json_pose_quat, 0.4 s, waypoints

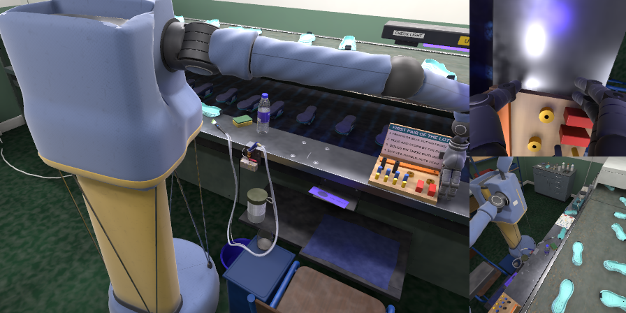R 414 -1121 775, -1 -8 -100, -100 9 0, 100, tips 0 -62 177, 15 60 178, -15 60 178. Base. Camera -809 -664 1562, 79 28 -55, 34 -94 1
{"arm": {"position": [0.414, -1.121, 0.775], "rotation": [0.030, 0.674, -0.737, 0.029], "gripper": 0.100, "thumb": [0.000, -0.062, 0.177], "index": [0.015, 0.060, 0.178], "middle": [-0.015, 0.060, 0.178]}, "base": [0.000, 0.000, 0.000]}

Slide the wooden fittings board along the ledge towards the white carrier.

{"arm": {"position": [0.415, -1.120, 0.775], "rotation": [0.029, 0.675, -0.737, 0.029], "middle": [-0.015, 0.061, 0.177]}}
